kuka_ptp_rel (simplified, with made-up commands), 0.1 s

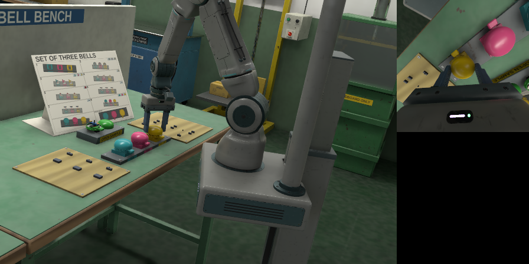R joints 15 25 -29 131 25 30 -6, 344 -242 46, 0 0 -100, 85 53 0, 58. Torso joints 483. Base. Camera 225 1330 595, -2 -95 -32, -99 -3 15

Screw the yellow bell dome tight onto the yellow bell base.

PTP_REL {A1 -2.68, A2 0.92, A3 -3.26, A4 0.00, A5 2.93, A6 0.84, A7 9.21}
GRIP(52.0)
